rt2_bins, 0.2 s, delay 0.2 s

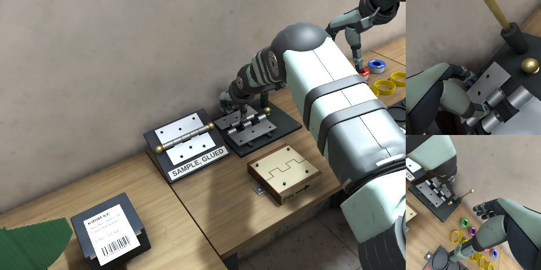R 449 -64 257, 0 0 -100, 100 0 0, 81, tips 13 -10 103, 18 89 104, 3 90 105, -11 90 102. L 671 55 26, 1 -1 -100, -100 0 -1, 49, tips 13 -9 105, 20 -70 105, 5 -70 105, -8 -34 56. Base. Camera -7 477 646, 69 -32 -65, -50 -86 -10

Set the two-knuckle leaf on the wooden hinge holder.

0 128 128 128 128 128 128 0 128 128 128 128 128 128 128 128 128 128 128 128 128 128 128 128 128 128 176 128 126 128 128 130 128 128 129 128 128 128 128 128 128 128
